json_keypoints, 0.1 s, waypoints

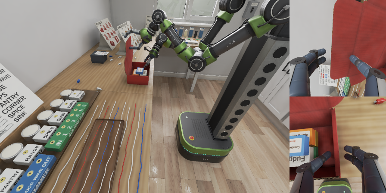R 638 -116 50, 50 0 -86, 0 -100 0, 32, tips 0 -25 145, 12 24 146, -12 24 147. L 743 17 263, 93 0 -36, -36 0 -93, 59, tips 0 39 145, 12 -38 146, -12 -38 147. Base. Camera 581 891 506, 4 -79 -62, -100 -8 4
{"right": {"points": [577.7, -115.5, 154.2, 638.0, -90.0, 50.4, 637.9, -141.7, 50.5], "thumb": [0.0, -24.8, 145.0], "index": [11.5, 24.2, 146.5], "middle": [-11.5, 23.8, 146.6]}, "left": {"points": [630.7, 17.2, 306.8, 728.2, 17.1, 226.5, 756.9, 17.2, 300.5], "thumb": [0.0, 38.9, 145.2], "index": [11.5, -37.6, 146.2], "middle": [-11.5, -37.5, 146.6]}, "base": [0.0, 0.0, 0.000]}

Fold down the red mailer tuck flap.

{"right": {"points": [577.7, -115.6, 154.2, 638.0, -92.5, 50.4, 638.0, -139.3, 50.5], "thumb": [0.0, -20.9, 145.0], "index": [11.5, 19.2, 146.5], "middle": [-11.5, 18.8, 146.5]}, "left": {"points": [630.3, 16.3, 302.7, 727.9, 16.1, 222.5, 756.5, 16.2, 296.5], "thumb": [0.0, 38.7, 145.2], "index": [11.5, -38.0, 146.3], "middle": [-11.5, -37.4, 146.6]}, "base": [-0.1, -0.1, 0.000]}
